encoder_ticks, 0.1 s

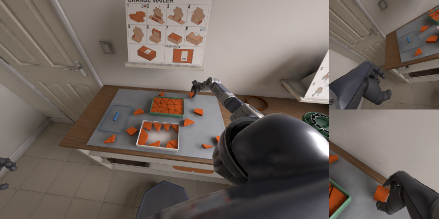R joints 64 64 -76 41 79 -40 -2, 601 -550 58, 13 22 -97, 91 -42 3, 26, tips 15 18 124, 15 74 125, 6 44 69, -10 40 61, -21 40 54. L joints 104 85 -77 117 89 -66 3, 382 380 264, 0 1 -100, -99 17 0, 21, tips 15 -22 124, 15 -72 125, 6 -43 74, -10 -40 66, -21 -39 59. Torso joints 661. Base. Head -27 50. Camera 102 -36 668, 57 -29 -77, -46 -89 0
2773,2781,1180,2516,2952,1588,2023,26,15,18,124,15,74,125,6,44,69,-10,40,61,-21,40,54,3230,3018,1169,3375,3066,1292,2078,21,15,-22,124,15,-72,125,6,-43,74,-10,-40,66,-21,-39,59,661,0,0,2048,1738,2616

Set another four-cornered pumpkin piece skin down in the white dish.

2838,2773,1143,2622,2908,1651,2072,11,15,30,122,16,62,123,6,44,66,-10,40,58,-21,40,52,3231,3017,1168,3376,3065,1292,2078,21,15,-22,124,15,-72,125,6,-43,74,-10,-40,65,-21,-39,60,662,0,0,2048,1738,2616
